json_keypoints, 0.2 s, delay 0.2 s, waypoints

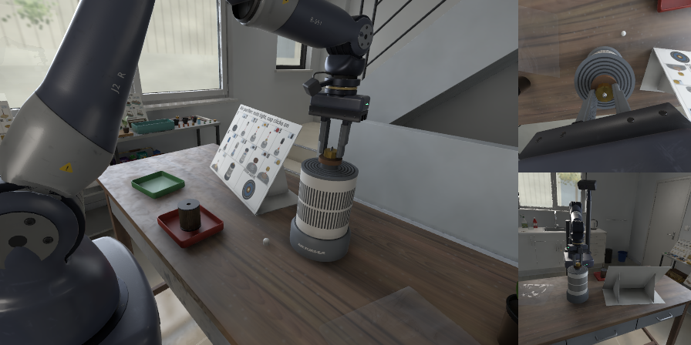R 583 -54 258, -1 0 -100, -21 98 0, 30. Base. Camera 104 -372 438, 59 70 -40, 77 -64 3
{"arm": {"points": [583.9, -54.4, 377.5, 588.2, -78.7, 257.5, 577.9, -30.0, 257.6]}, "base": [0.0, 0.0, 0.000]}

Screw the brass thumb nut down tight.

{"arm": {"points": [584.2, -53.3, 378.5, 585.4, -63.9, 258.6, 582.1, -44.1, 258.5]}, "base": [0.5, 0.0, 0.000]}
